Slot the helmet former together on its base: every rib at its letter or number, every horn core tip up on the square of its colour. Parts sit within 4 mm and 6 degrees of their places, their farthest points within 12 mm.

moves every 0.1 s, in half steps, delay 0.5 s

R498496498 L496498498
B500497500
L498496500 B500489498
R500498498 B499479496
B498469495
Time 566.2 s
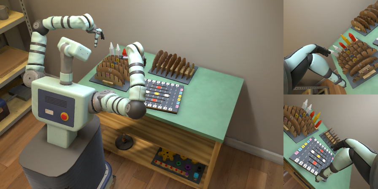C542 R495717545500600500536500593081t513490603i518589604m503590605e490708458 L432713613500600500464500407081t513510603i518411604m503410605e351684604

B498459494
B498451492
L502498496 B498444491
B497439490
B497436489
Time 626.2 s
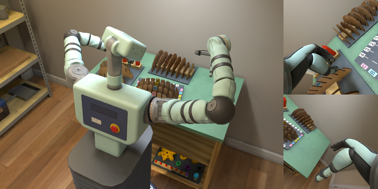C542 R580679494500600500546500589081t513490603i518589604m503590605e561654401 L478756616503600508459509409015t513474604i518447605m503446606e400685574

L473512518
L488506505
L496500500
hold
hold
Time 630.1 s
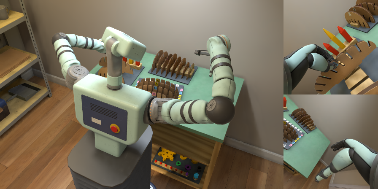C542 R579679494500600500546500589081t513490603i518589604m503590605e561654401 L453759634505599510457511410001t513465604i517452605m504452605e386687570

L517488489498500502500
L539480478494500502500
L564484470492498502500
L581492461490496503500
L589496457488496505500
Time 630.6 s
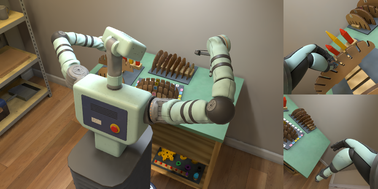C542 R580679494500600500546500589081t513490603i518589604m503590605e561654401 L453756634505599509457511410001t513465604i517452605m504452605e386684569

L591500455488498503500e575492521
L593500455488498503500
L591500455488498503500
L589502455488496503500
L591500455488496501500
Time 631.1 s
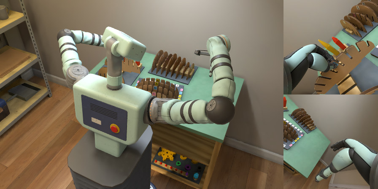C542 R579679494500600500546500589081t513490603i518589604m503590605e561654401 L468754627502600502459503409001t513465604i517452605m504452605e394682572

L591502455488498501500
L589502455488498503500
L589502457488496503500
L589502457490496501500e591514483
L583504459490498501500e585518479
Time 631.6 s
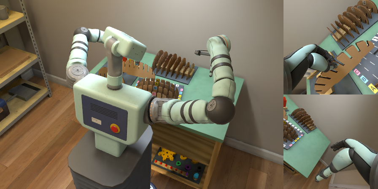C542 R580679494500600500546500589081t513490603i518589604m503590605e561654401 L493755615499600490462490408001t513465604i517452605m504452605e416682576

L572508464490498501500e576522476
L552514473492498500500
L531518482
L513518491498500500500
L502518496
